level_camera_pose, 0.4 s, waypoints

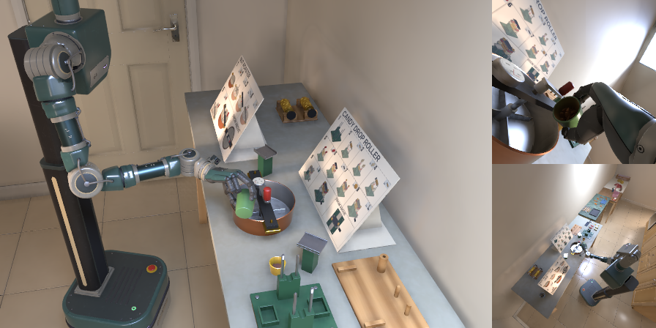R -4 926 1116, 50 66 -56, 69 -69 -19, 50, tips 15 12 124, 23 78 125, 6 77 125, -10 42 56, -22 42 51. Base. Camera 1048, 0 58 82, 100 0 0
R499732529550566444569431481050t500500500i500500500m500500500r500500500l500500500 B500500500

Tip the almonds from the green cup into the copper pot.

R500730531547557432578437501035t501519498i499491499m501492498l501499501
